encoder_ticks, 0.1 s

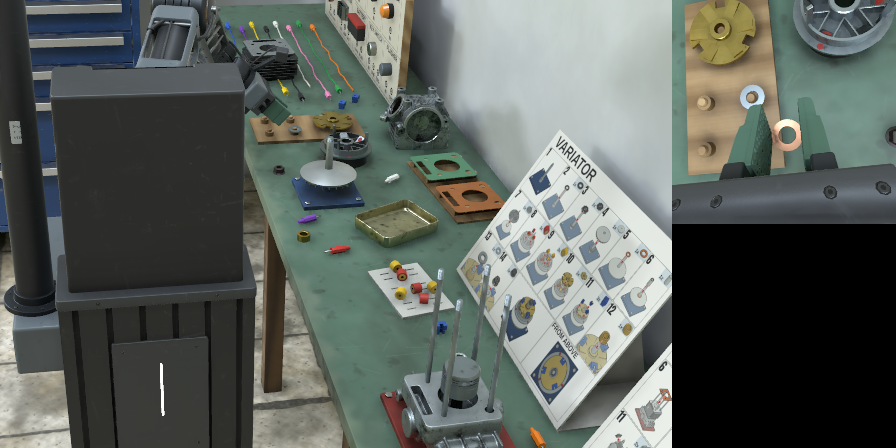R joints 16 59 72 -62 52 -67, 609 -295 80, 3 -73 -68, -100 -4 0, 26. Torso joints 483. Base. Camera -1316 40 946, 84 -21 -50, -21 -98 6
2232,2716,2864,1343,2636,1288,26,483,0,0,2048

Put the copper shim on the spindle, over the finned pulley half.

2257,2619,3012,1300,2601,1334,0,483,0,0,2048
